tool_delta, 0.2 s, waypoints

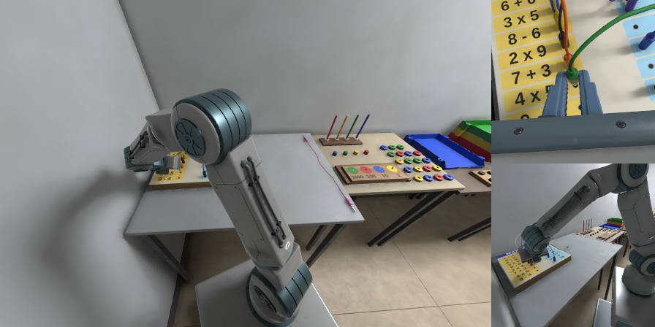R -301 484 515, 6 74 67, 100 1 -10, 13. Base. Head -23 43. Camera 587, 0 68 73, 100 0 0

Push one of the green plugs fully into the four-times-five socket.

R492501508501500501488 B500500500
